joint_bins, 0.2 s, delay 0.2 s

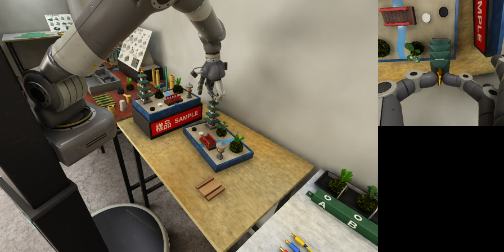R joints 73 48 67 103 -75 70 -59, 570 -251 188, 9 -7 -99, 59 81 0, 7, tips 0 -18 158, 30 95 176, 0 12 160, -30 95 176. Torso joints 782. Base. Camera -175 -585 581, 70 44 -56, 54 -84 0

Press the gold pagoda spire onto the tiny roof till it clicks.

129 127 129 128 129 129 127 0 128 128 128 128 128 128 128 128 128 128 128 128 128 128 128 128
